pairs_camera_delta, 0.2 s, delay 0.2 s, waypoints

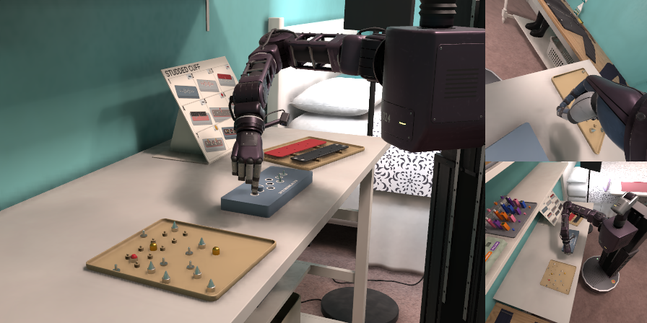R 24 55 1237, -1 96 27, -4 27 -96, 0, tips 13 32 104, 14 46 106, 5 37 59, -8 34 53, -18 33 48. Base. Camera 475, 0 -96 -27

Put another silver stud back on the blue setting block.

position x=+20 y=-27 z=+101 rotation rx=+0.4 ry=-0.2 rz=-0.1 grip=+1 thumb thumb_x=+0 thumb_y=+3 thumb_z=-1 index index_x=+0 index_y=-4 index_z=-1 middle middle_x=+0 middle_y=+0 middle_z=+1 ring ring_x=+0 ring_y=+0 ring_z=+0 little little_x=+0 little_y=+0 little_z=+0 | base forward=+0 left=+0 turn_left=+0.0
